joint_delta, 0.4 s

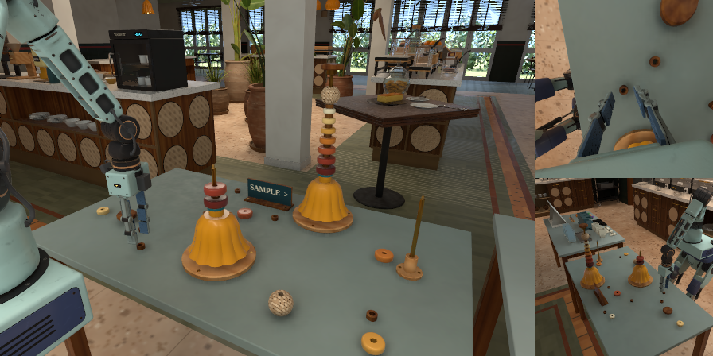R joints -50 44 -29 116 42 30 -116, 418 186 54, 0 0 -100, 96 27 0, 44. Torso joints 332. Base. Camera -106 -493 524, 81 44 -38, 48 -88 0

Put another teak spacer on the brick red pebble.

R529533537491521466481500 B500500500
